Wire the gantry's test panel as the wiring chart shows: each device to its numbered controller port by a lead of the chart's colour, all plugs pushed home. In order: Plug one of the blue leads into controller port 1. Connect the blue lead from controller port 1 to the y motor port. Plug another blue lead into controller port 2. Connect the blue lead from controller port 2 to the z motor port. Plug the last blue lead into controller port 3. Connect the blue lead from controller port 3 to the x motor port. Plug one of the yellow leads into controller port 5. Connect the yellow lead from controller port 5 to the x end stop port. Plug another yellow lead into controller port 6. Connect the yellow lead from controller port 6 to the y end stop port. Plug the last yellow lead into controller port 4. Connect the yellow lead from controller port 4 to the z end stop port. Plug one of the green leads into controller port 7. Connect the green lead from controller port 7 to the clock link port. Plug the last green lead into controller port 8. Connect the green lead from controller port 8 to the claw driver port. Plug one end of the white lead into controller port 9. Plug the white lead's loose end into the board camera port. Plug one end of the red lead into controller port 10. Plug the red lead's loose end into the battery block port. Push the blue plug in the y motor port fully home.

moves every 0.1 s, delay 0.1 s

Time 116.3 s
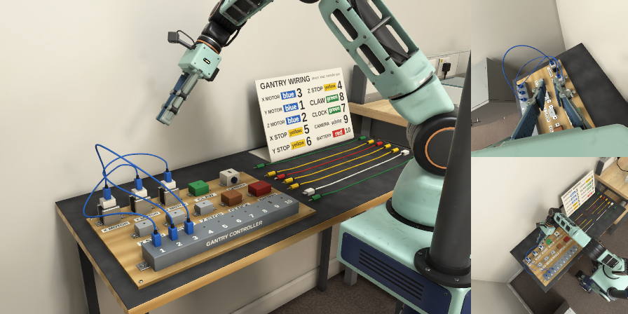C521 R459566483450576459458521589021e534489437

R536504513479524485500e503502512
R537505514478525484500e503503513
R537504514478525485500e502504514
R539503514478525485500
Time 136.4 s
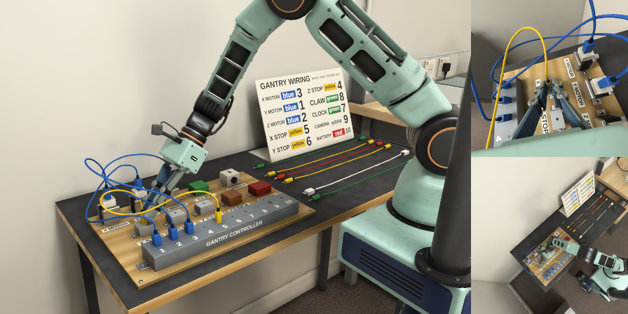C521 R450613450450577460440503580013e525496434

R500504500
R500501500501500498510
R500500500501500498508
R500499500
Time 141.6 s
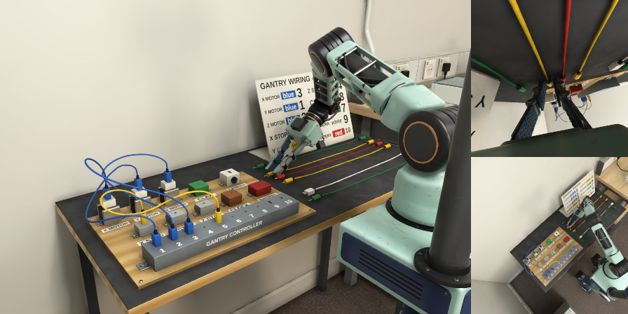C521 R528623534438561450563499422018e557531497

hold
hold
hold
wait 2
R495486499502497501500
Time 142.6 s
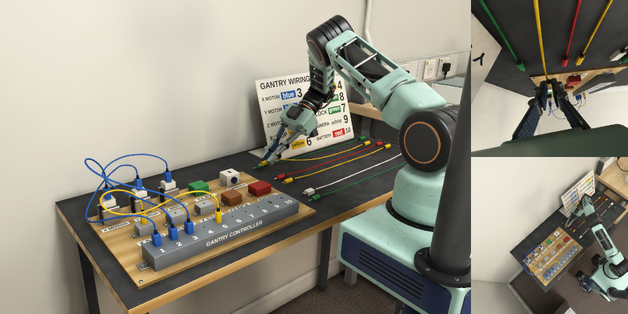C521 R521611532440562450571513431013e555525494

R458482488518476514500
R456490484519475515500
R457494482520475515500
R460496480520476515500e481490482
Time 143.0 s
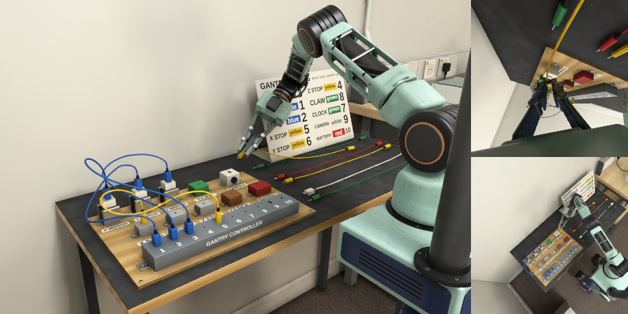C521 R503604526446564445584544469013e548519487

R461496477520476515500
R460496475521476515500
R462496475520476515500
R467496472520475515500
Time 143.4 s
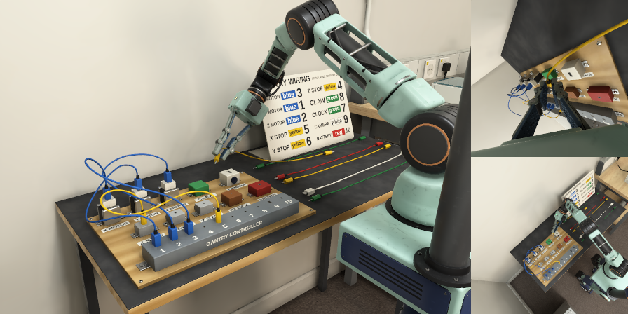C521 R486602515450568446573566516013e541513479

R476496470520475514500
R488495466520476514500e496474472
R500495464520476514500e502469470
R509495461520475515500e510466470
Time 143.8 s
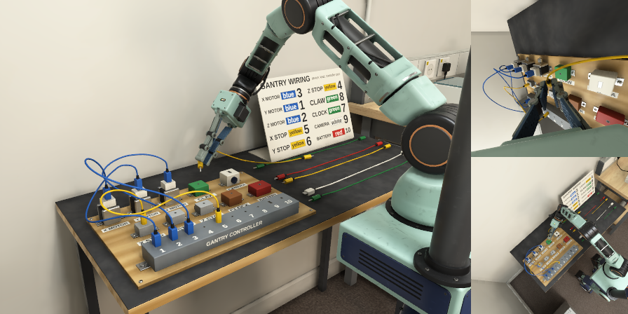C521 R478601501453573450542568559013e538504469

R515495459520475514500e515466470
R519496457520474514500
R520496456521474514500
R521497457520474514500
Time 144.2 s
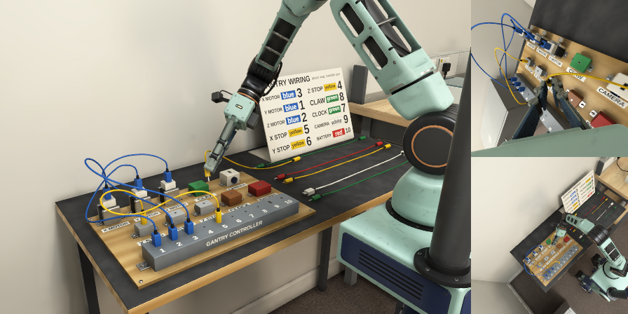C521 R485599482454577455500550587013e545489455

R521497457520474514500
R521498458520475513500
R520500460518477512500
R517506466515480511500
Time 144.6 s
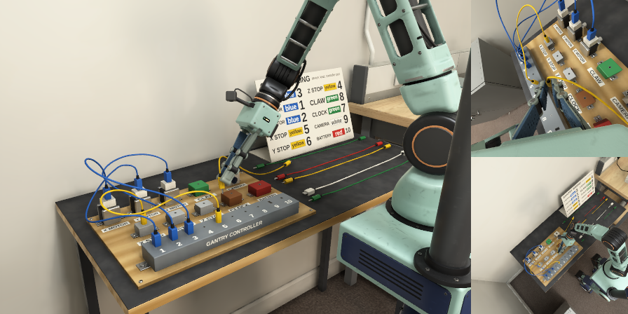C521 R495598464452579462458517589013e558477443

R513511475511485508500
R508513485507490505500
R504513494503495502500
R502509499
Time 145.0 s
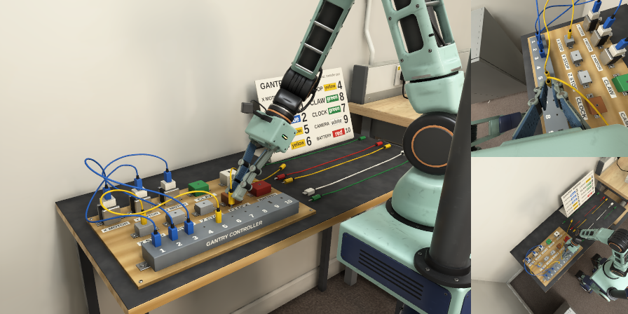C521 R500602454450579464440499580013e564474439

hold
hold
hold
R499503500501500500500
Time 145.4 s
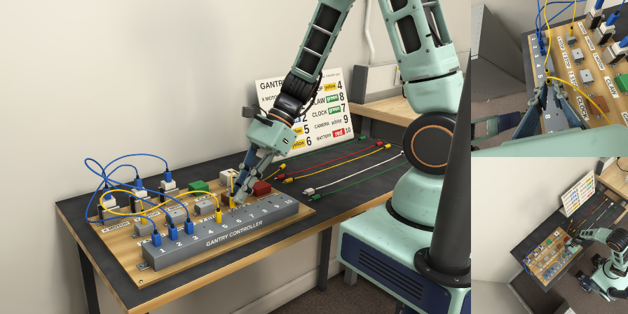C521 R500604454450579463440499580013e562475441

R499506499
R499507499
R500506500
R500506500
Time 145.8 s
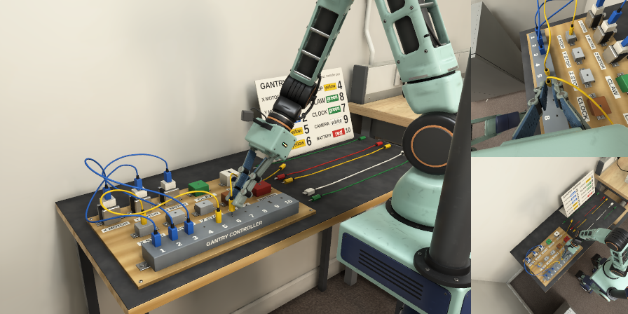C521 R500606454450579464440498580013e561475442

R500506500e492503502
R500504500
R500503500
hold
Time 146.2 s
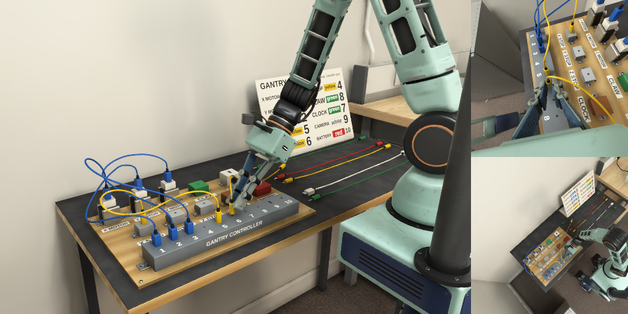C521 R500608454450579464440498580013e559476442

hold
R500506500
R500510500
R499511500
R500512501
